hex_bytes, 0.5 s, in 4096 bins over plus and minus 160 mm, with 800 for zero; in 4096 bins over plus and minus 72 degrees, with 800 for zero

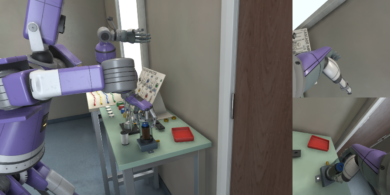R -32 357 813, 0 100 0, 90 0 -43, 54, tips 15 11 125, 24 80 126, 6 80 126, -10 40 66. L -4 -26 1158, 96 -3 -29, -29 -28 -92, 96, tips 15 12 123, 21 -106 124, 4 -106 125, -13 -107 122. Base. Camera 473, -2 28 96, 100 8 0

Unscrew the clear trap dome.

7FD7FE8067FF8014CB9FA82AA107707EB6F77D67FC7117BB8017F87C3800800800800800800000800800800800800800800800800800800800800800800
